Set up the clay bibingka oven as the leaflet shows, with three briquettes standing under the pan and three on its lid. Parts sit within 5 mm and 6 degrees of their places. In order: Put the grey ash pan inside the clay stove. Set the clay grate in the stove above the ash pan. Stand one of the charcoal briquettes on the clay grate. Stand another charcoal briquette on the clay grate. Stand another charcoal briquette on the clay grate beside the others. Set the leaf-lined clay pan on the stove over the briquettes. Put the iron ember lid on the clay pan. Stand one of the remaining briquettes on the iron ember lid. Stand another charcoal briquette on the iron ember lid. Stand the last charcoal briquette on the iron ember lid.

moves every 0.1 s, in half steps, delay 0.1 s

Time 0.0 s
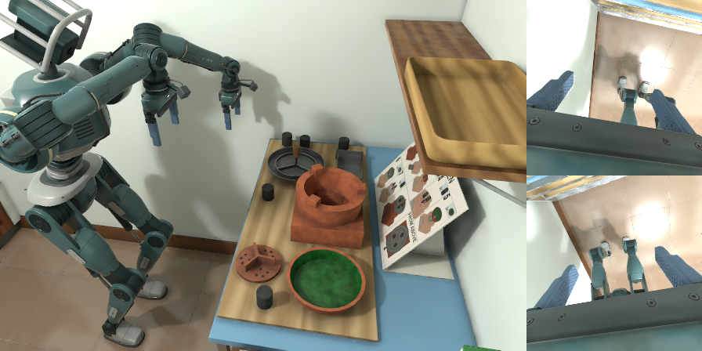C538 R430638476500600500477500403110e386594416 L467681568499600500478500403110e412590533

hold
L503498499
L510494499498504499500
L522488498496510498500e508510502
L539480496495518497500e516520500
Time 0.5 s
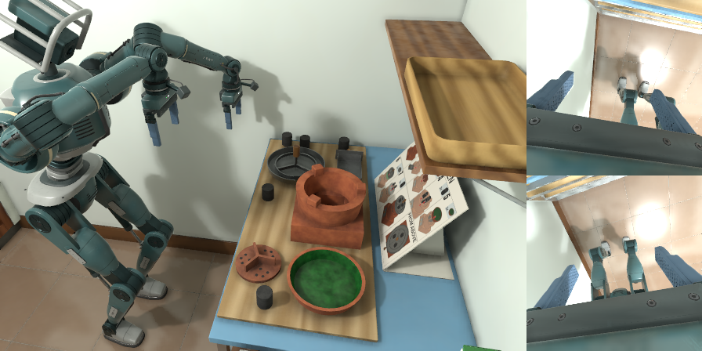C538 R429638476500600500477500403110e386594416 L469679568500600499475499403110e412591533

L550472491492528498500e520526502
L558464486492536498500e524530506
L559460480492544498500e525536504
L556456473492550498500e527540505
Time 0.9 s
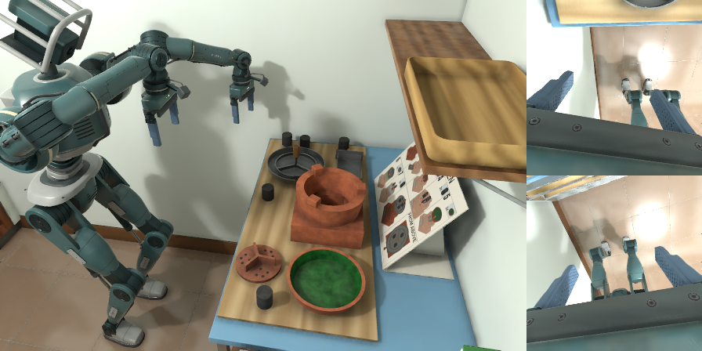C538 R430638476500600500477500403110e386594416 L480672565500600493451494413110e417597534

L550458466492556498500e527542505
L539464458495562502500e525544504
L527470451494566506500e524546506
L514480449497564510500e521544507
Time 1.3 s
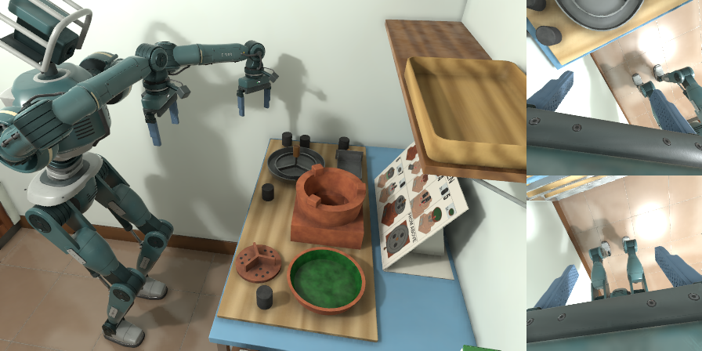C538 R430638476500600500477500403110e386594416 L489664556494599489418489443110e423606535

L503488452498560512500e517540507
L493494458498552512500e515532506
L489498466498544512500e511530504
L489502474499532511500e507522504
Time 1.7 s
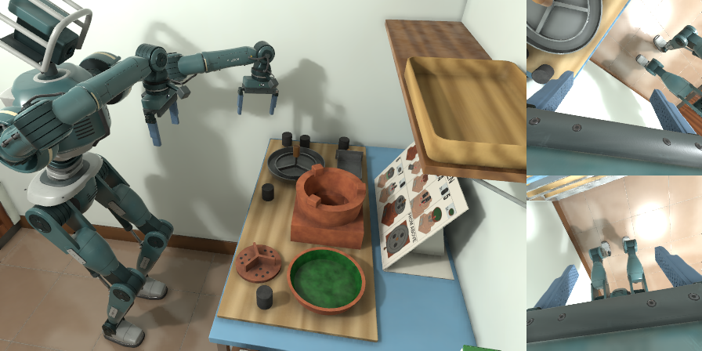C538 R430638476500600500477500403110e386594416 L489662548483598491405481476110e425612536

L492502485498520508500e504512505
L497500494
hold
hold
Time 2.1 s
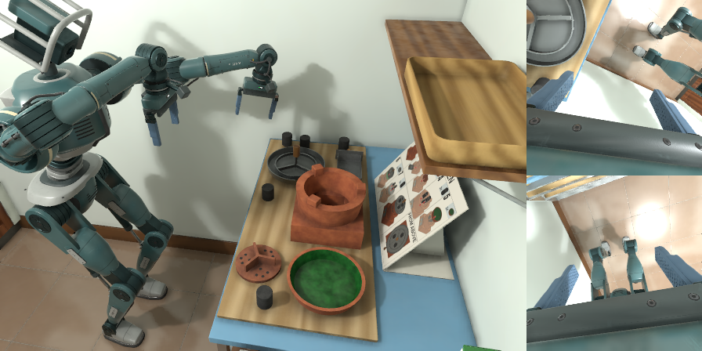C538 R430638476500600500477500403110e386594416 L488662545477597493404476488110e426616537

L505498512508502498460
L508494527518504496460
L512490541527506496460
L514488549534508496460
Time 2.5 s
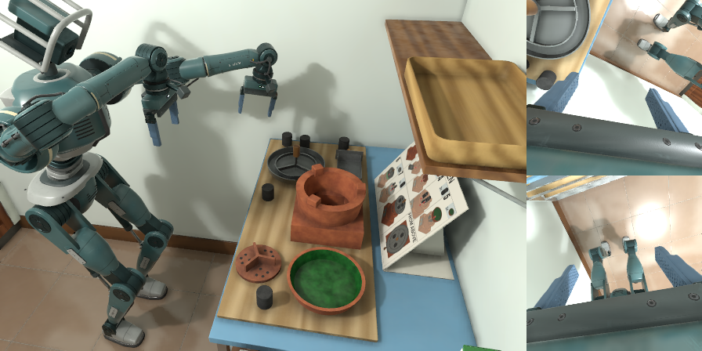C538 R429638476500600500477500403110e386594416 L489661550479598505403480488088e427616538

L514486553537510495460
L512484552538510498463
L511484547537508500500
L507484545538508500500
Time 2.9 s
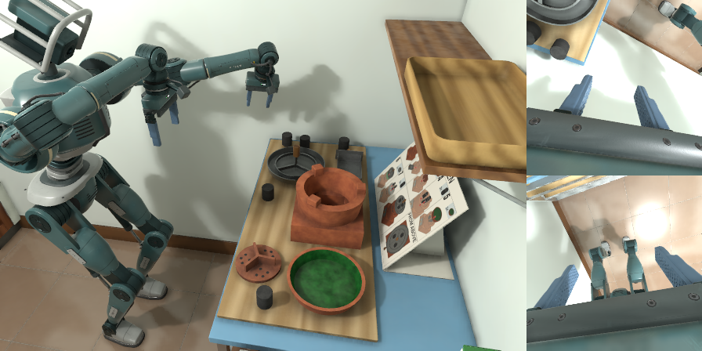C538 R429638476500600500477500403110e386594416 L492658560482594529402484490056e428618538

L507482542538508500500
L505480537538508500500
L504480534539508503500
L502478530538508505500
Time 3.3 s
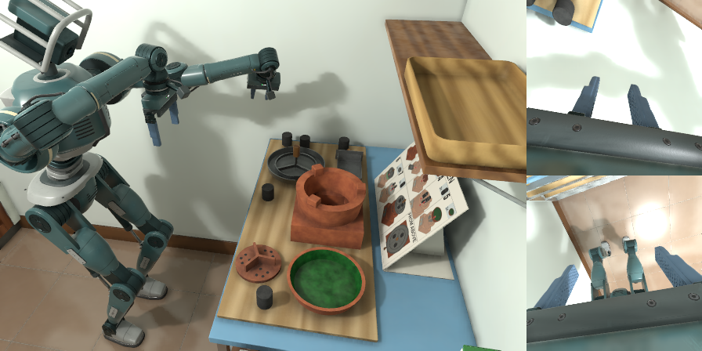C538 R430638476500600500477500403110e386594416 L493654569484582555401486492042e428622538

L500476530537508507500
L499474527537506507500
L497474521539506508500
L495472518539506508500
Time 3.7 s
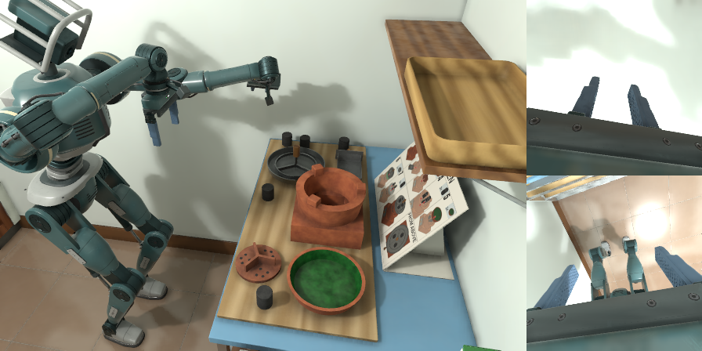C538 R430638476500600500477500403110e386594416 L493648575484560578402483493042e428627536

L491470513539504508500
L489468512539502508500
L485464508538502509500
L478460506538500509500
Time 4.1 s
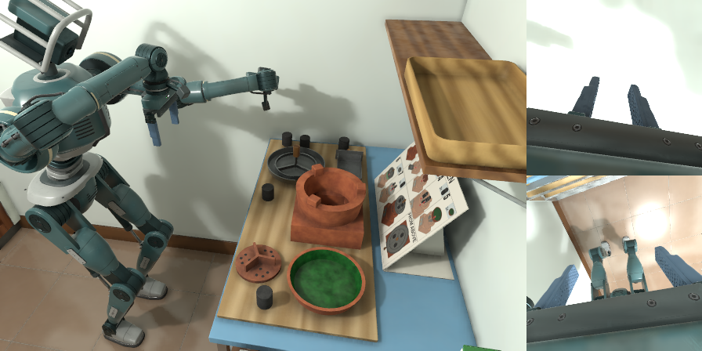C538 R430638476500600500477500403110e386594416 L490641578483535592403480490042e426634531

L471456503538496509500
L465452501535494510500e485544481
L454448500535490510500e488562489
L445446497535486510500e487568495
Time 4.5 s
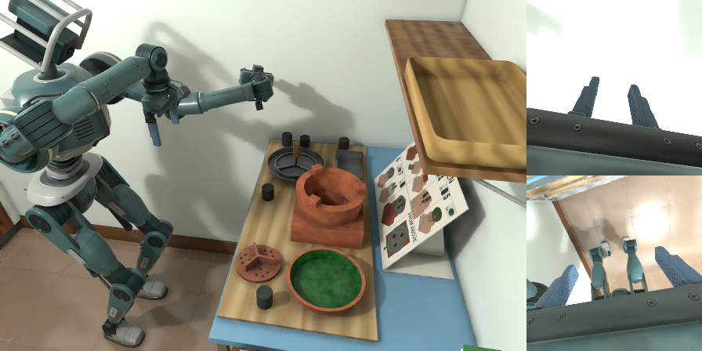C538 R430638476500600500477500403110e386594416 L483631578478508597405477480042e422643527

L437442498533480511500e486560501
L431440497531476510500e486552504
L428440497529474509500e493546510
L428444495525472509500e494548519
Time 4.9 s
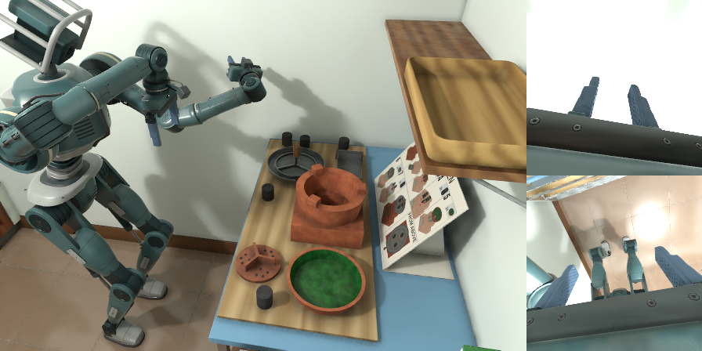C538 R430638476500600500477500403110e386594416 L471620578465486593410476463042e420653527

L430446491523468508500e503542531
L435450485523468508500e507540538
L440452481524466506500e510534544
L443456476522466505500e508526539
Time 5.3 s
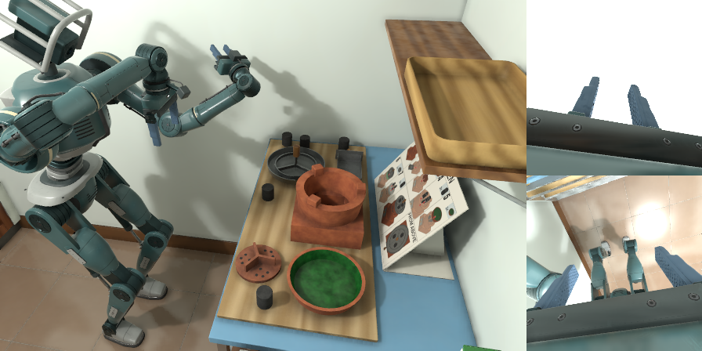C538 R430638476500600500477500403110e386594416 L454608575445467577424481438042e420664535

L448458470520466504500e507516529
L453462461520466504500
L460466456521466503500
L465470451520466502500
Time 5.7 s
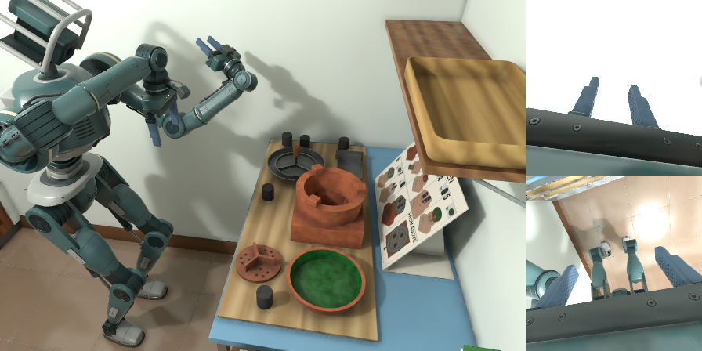C538 R430638476500600500477500403110e386594416 L444599567430455555443490419042e421666540

L470476447520466502500
L474482443521466500500
L483488439522468498500
L488492434522468498500
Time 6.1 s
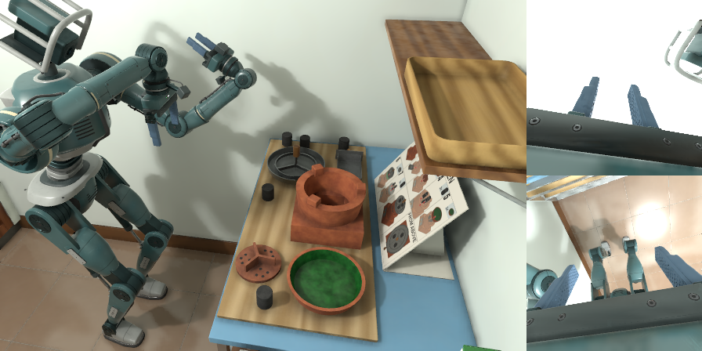C538 R430638476500600500477500403110e386594416 L439595555419449530464502407042e423667543

L492498432520466497500
L497506430521466495500
L503512431522468494500
L507520429523468492500
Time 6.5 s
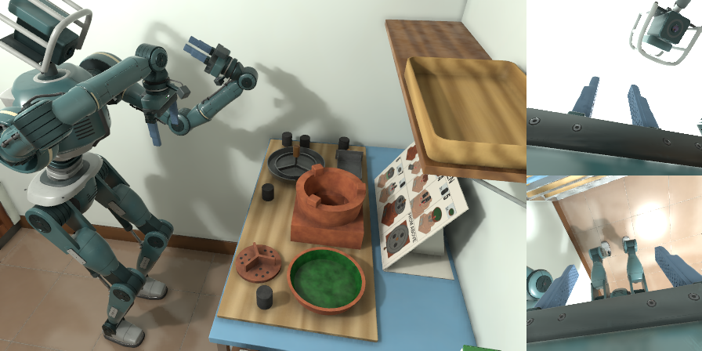C538 R430638476500600500477500403110e386594416 L438596540414450502488518402042e424667547

L511526429524468490500
L515534431524470490500e516492534
L520540434523470487500e517490548
L526548436522472485500e516486554
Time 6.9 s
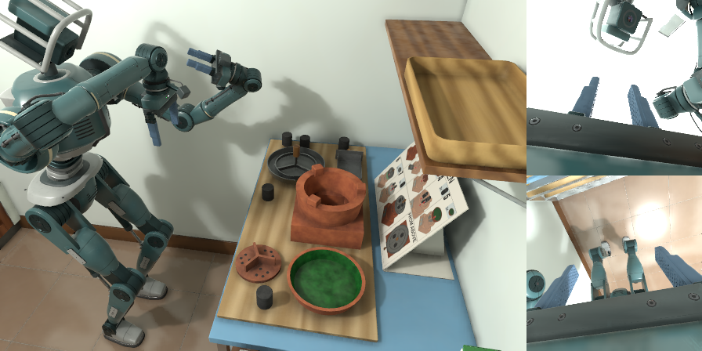C538 R430638476500600500477500403110e386594416 L441603525413459474511534407042e427665554

L528556440523472483500e517482553
L531562444525474484500e514480549
L531566451524476481500e515474544
L532568454524478477500e513468534
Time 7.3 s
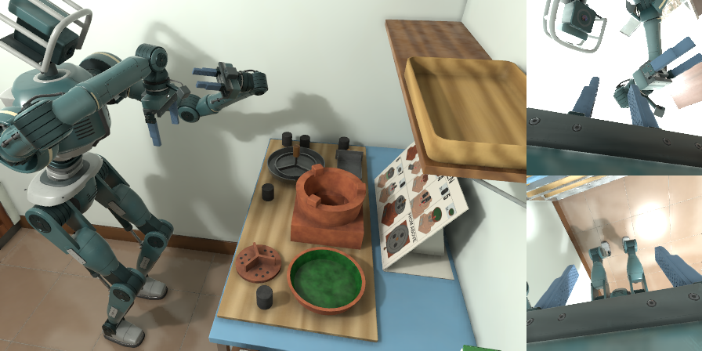C538 R430638476500600500477500403110e386594416 L447616513415476453533546418042e430660564

L532570458523480474500e515462531
L530570462524484472500e513458523
L526566469522488471500e512462507
L522556473521492470500e509464496
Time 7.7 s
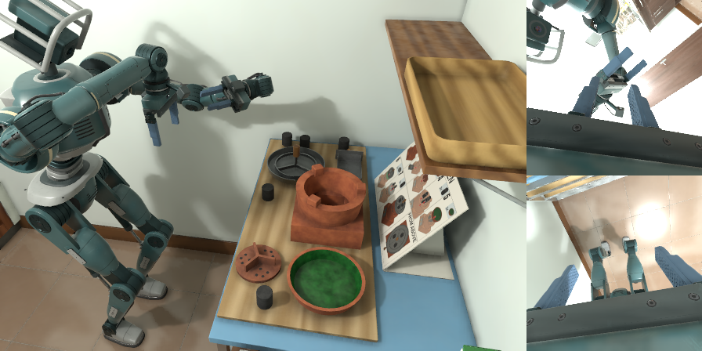C538 R430638476500600500477500403110e386594416 L453630505419501441551550431042e433652568

L515542476516496475500e507470492
L509524484510500482500e506472494
L504512493505500491500
L501504498
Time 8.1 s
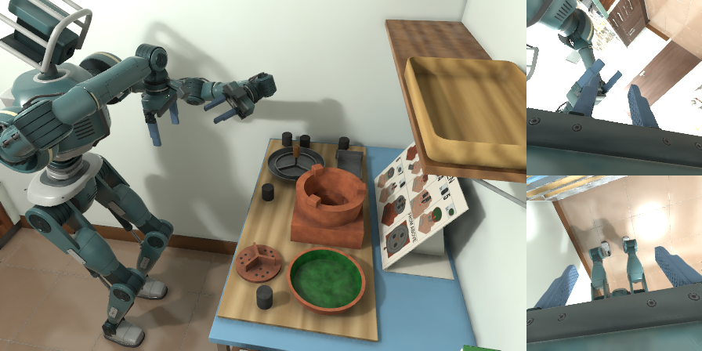C538 R430638476500600500477500403110e386594416 L456636501421516441559548435042e434647567

hold
hold
hold
B506499500
B516498501
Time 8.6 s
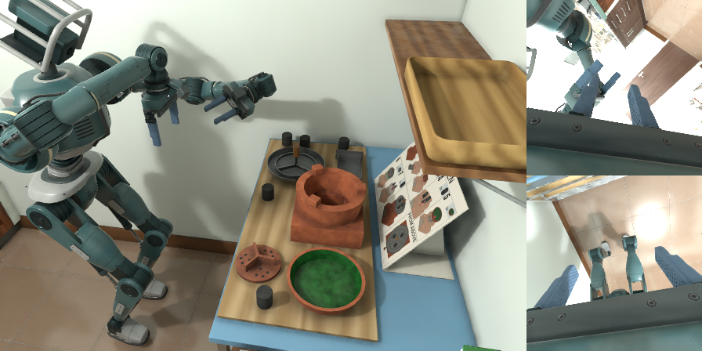C538 R430638476500600500477500403110e386594416 L456637501422517440559548436042e435647567

B527498503
B538497504
B547496504
B555494505
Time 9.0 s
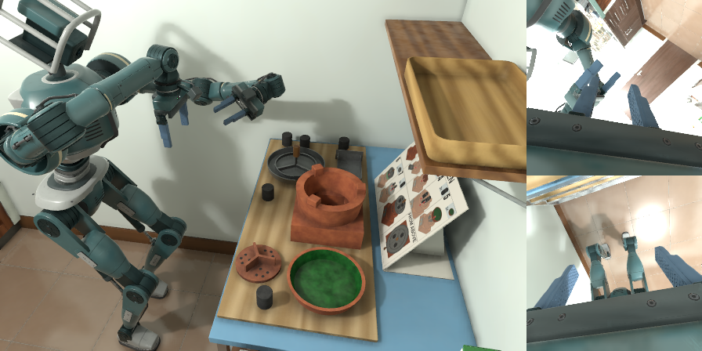C538 R442638473500600500478500402110e402594412 L468636499422517440560548436042e449647563

B561494505
B565494506
B567494506
B567494506
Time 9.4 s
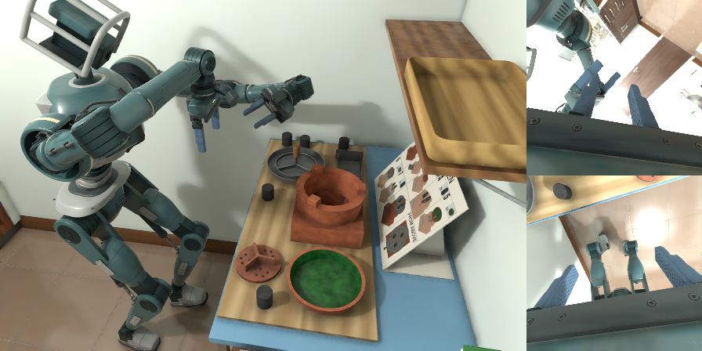C538 R468638466500600500479500402110e429594404 L494637492423517438561548437042e474647557

B566494506
B562494505
B557495505
B549495504
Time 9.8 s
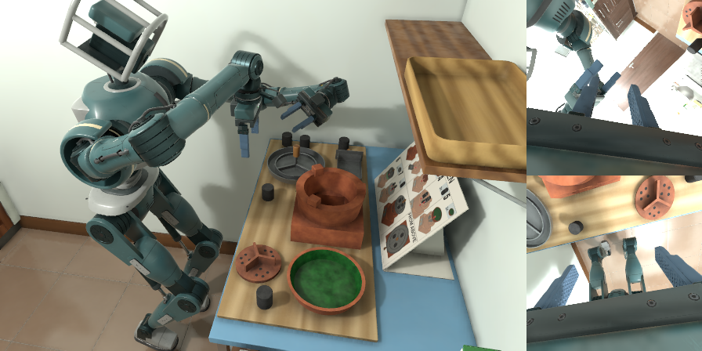C538 R495638460500600500481500402110e457594398 L521637486424517437562548438042e499647551

B540496504
B530497503
B520498502
L497498501
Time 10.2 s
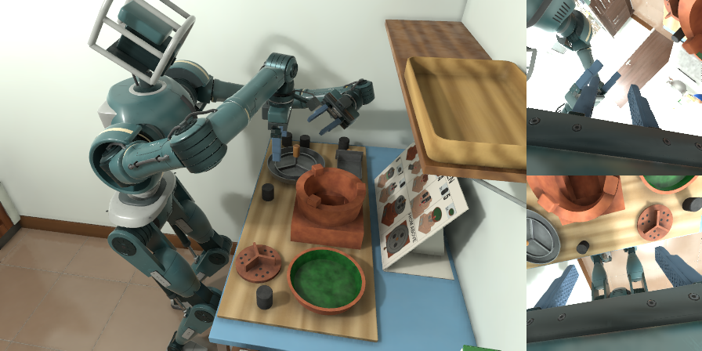C538 R511638456499600500482500402110e471594394 L536637483425517436562548439042e512647548

hold
hold
hold
hold
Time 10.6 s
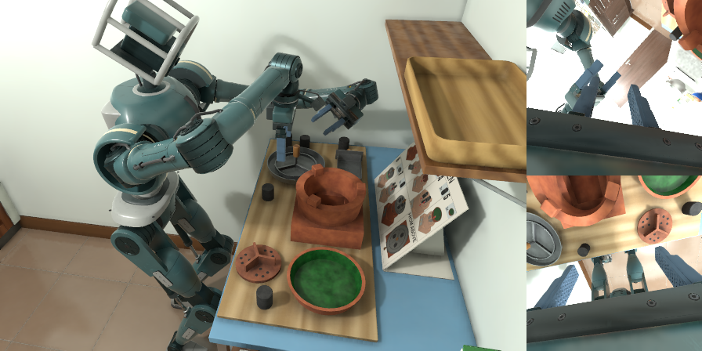C538 R512638456500600500482500402110e471594394 L536636483425517436563548439042e512647548

hold
hold
R495520488499500497460 L509514516504498493500
R492546473499502497460 L520530534509496484500e503482529
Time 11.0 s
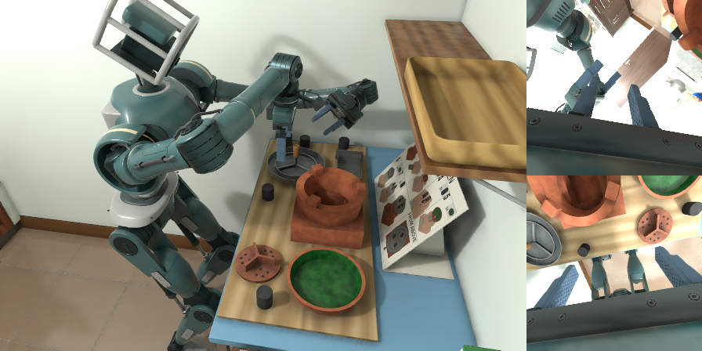C538 R512638456500600500482500402110e471595393 L537637483425517436563548439042e512647548

R485570456500504496460 L533546552512494477500e498472545
R480582448499504493460 L540556565514492471500e499474547
R477590442498504492460 L544562574517492468500e497478544
R477592442498506492460 L546564578520492468500e495482538
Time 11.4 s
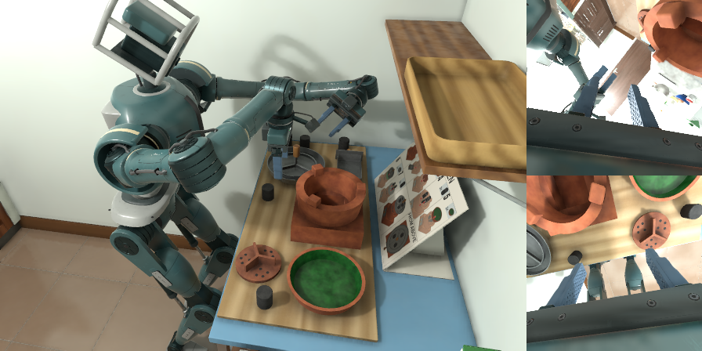C538 R508654446504600499480500402077e466603382 L544647495433536435574541446042e512642558

R477594442498506492460 L548564579522490469500e493488537
R477594442499504493465 L547564576523490470500e493490535
R479594443499504493500 L547564576525492470500
R479594443498504492500 L546562575525492470500
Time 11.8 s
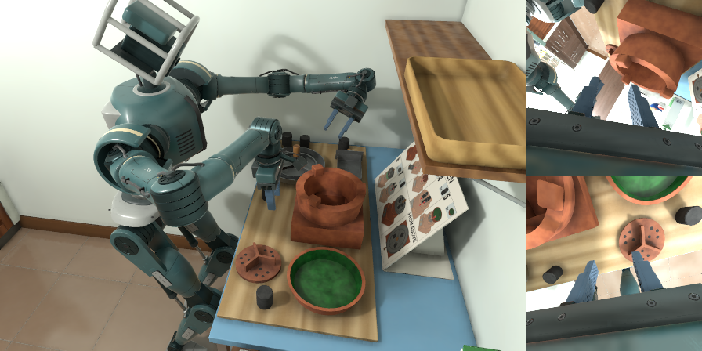C538 R503674434510599498476500403041e457613371 L554661511448560439585530458042e511639564

R480594446497504494500 L546564578524490472500
R479588450497504494500 L546566578526490473500
R485570460498504495500e469530478 L546566578528492474500
R490550472500502496500 L546566578528492474500
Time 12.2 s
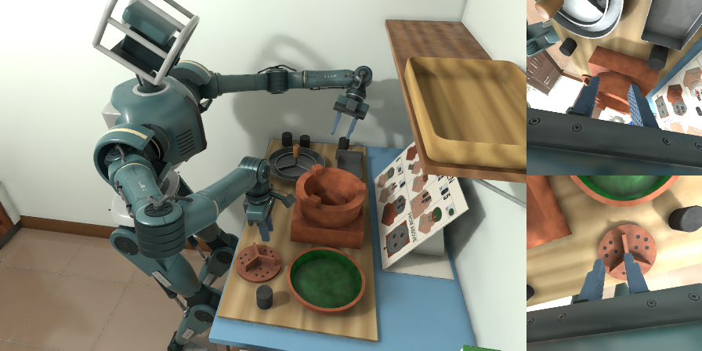C538 R498693423515599496473500404028e450622364 L564675527466579449593519468042e509639570

R496524486499502497500 L546566578528492474500
R498506495 L545568577530490475500
L543568571530490478500
R500500500 L540566565529492480500
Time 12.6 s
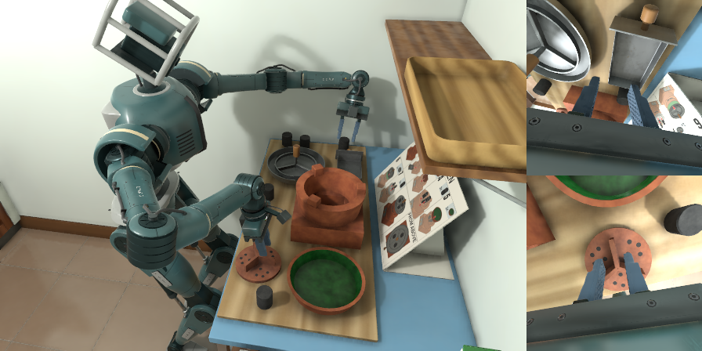C538 R498698420516599495472500404028e448623363 L574689544485592465597507477042e508641573

L531554549522494485500
L519538536515496490500
L510520519508498493500
hold
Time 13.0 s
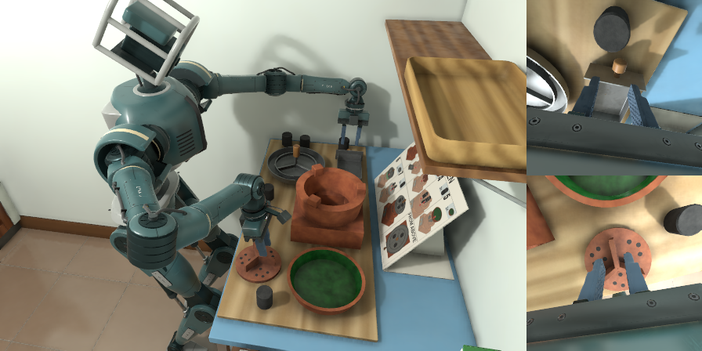C538 R498698420516599495472500404028e448623363 L580699553495597477598501481042e508643573

hold
L501500498
hold
hold
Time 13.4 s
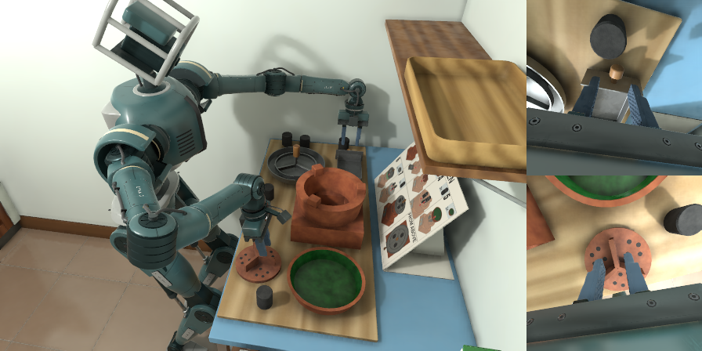C538 R498698420516599495472500404028e448623363 L580700554496598479598500482042e507643574

L501522494
L500544488502500501500
L498554487
L499550490
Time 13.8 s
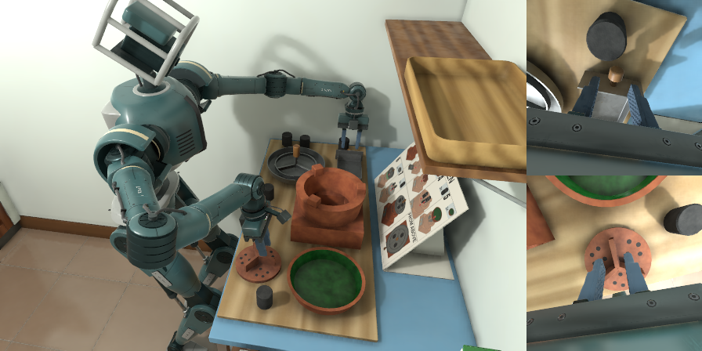C538 R498698420516599495472500404028e448623363 L580704552496598479598500481042e508645572

L499538493
L498526495
L500514496500500500460
L499506497500500500460
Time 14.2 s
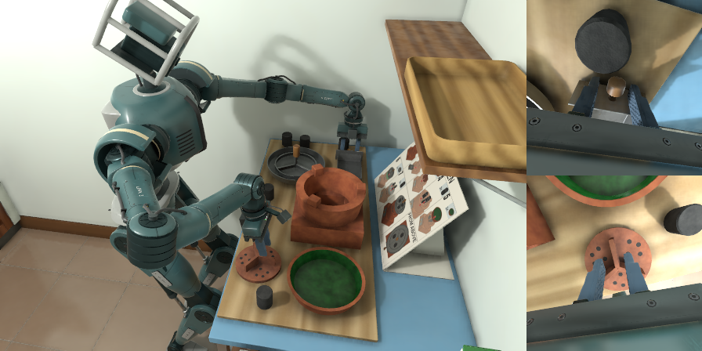C538 R498698420516599495472500404028e448623363 L580713551496598480598500482042e508649569

L501500498500500500462
hold
hold
hold
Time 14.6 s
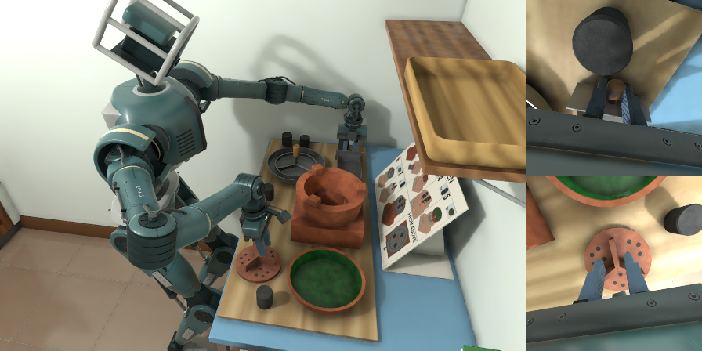C538 R498698420516599495472500404028e448623363 L580713551496598480598501482021e508649569

hold
hold
L500476500
L500448500500496500500
L501420494498490499500
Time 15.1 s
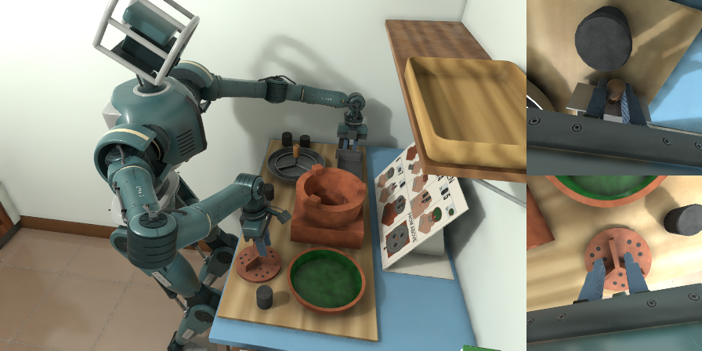C538 R498698420516599495472500404028e448623363 L580710550496598480598500482021e508648569

L500404484497484501500
L498398462497480501500
L494404444499476502500
L486418429500474500500
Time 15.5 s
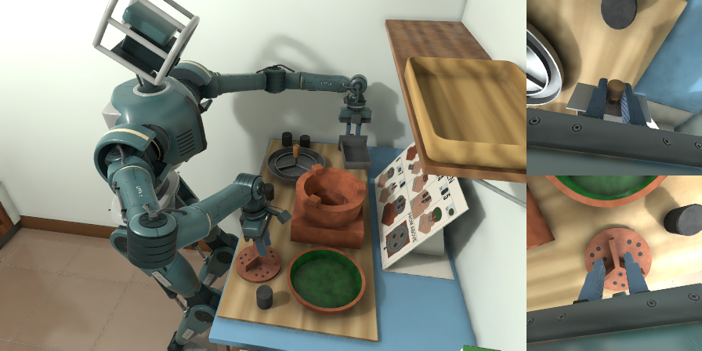C538 R498698420516599495472500404028e448623363 L580691545499598479600500494021e507641574

L480428419498472499500
L472438414497468501500
L462448411499466502500
L451456410499466502500
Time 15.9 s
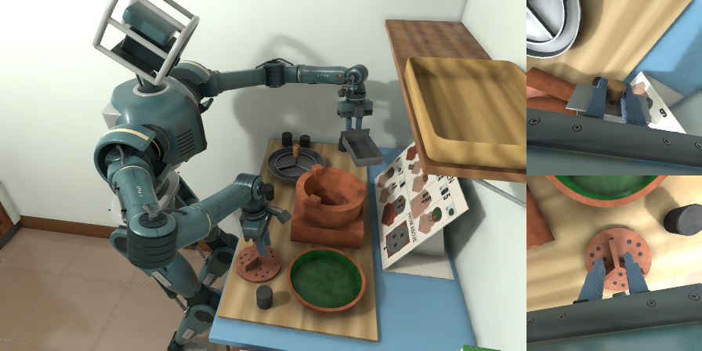C538 R498698420516599495472500404028e448623363 L573675526504598480598500520021e508635575

L445464413498464499500
L435470419498464499500
L427476426497464501500
L419480431497464501500
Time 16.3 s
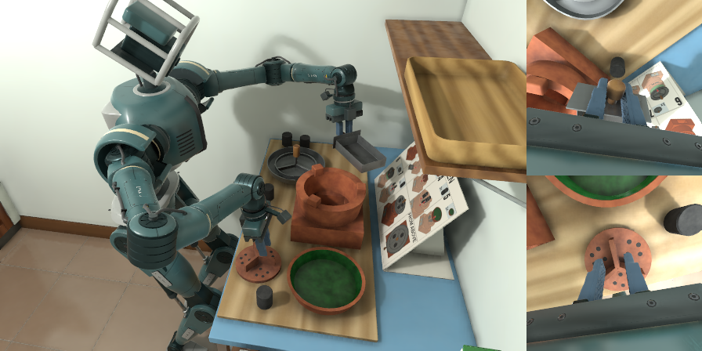C538 R498698420516599495472500404028e448623363 L560668509509598482590500544021e508633575

L414484437499462502500
L408488443499464502500
L402492449499464502500
L400494454497466501500
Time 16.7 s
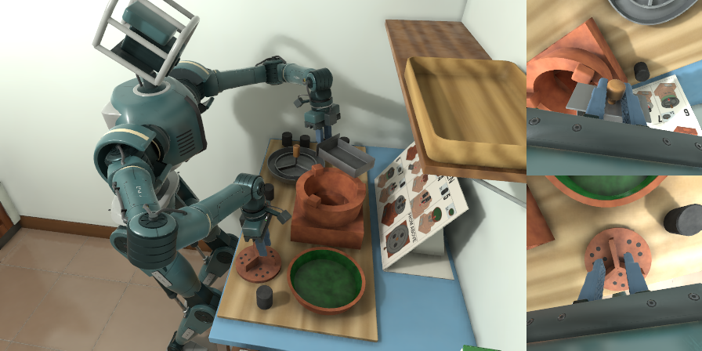C538 R498698420516599495472500404028e448623363 L540666497514598485575500567021e508632573

L398496461499466502500
L396498466499466502500e507486479
L395500470500466500500
L394502472500468500500
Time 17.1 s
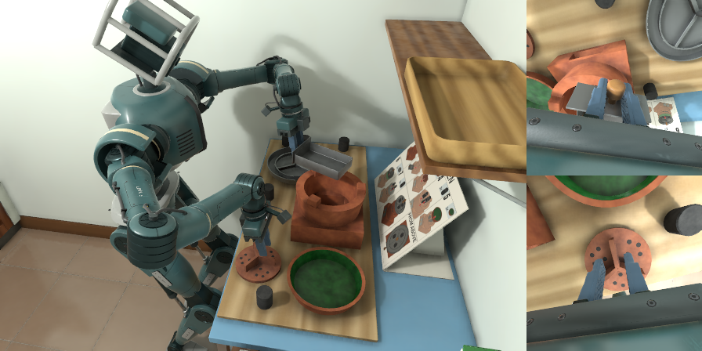C538 R498698420516599495472500404028e448623363 L518665489517598489556500583021e510630569

L393504476499468502500
L393508476499468502500e510474448
L394512477500470500500e508458443
L394520477500472500500e507468429
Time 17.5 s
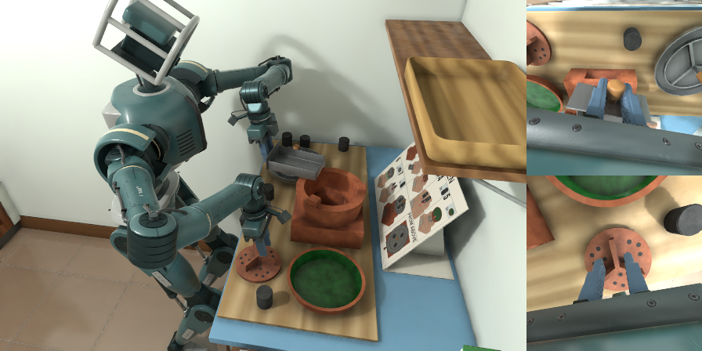C538 R498698420516599495472500404028e448623363 L498667485519598493538500592021e511627561

L400534475500472500500e508492418
L418556476500476500500e506512419
L437578477500482500500
L462594482498490499500
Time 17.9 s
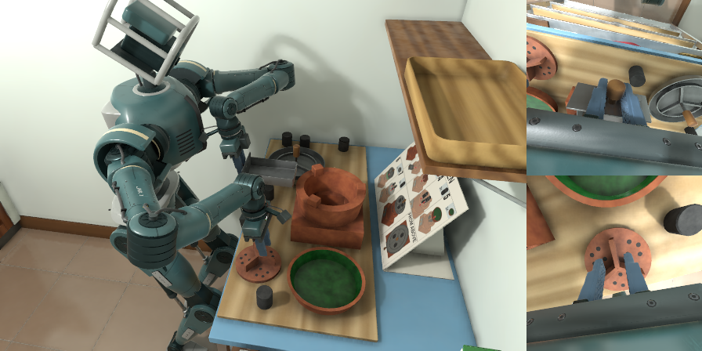C538 R498698420516599495472500404028e448623363 L479677480520598497521499598021e513624544

L484604487
L499604493
L506598497
L510578499
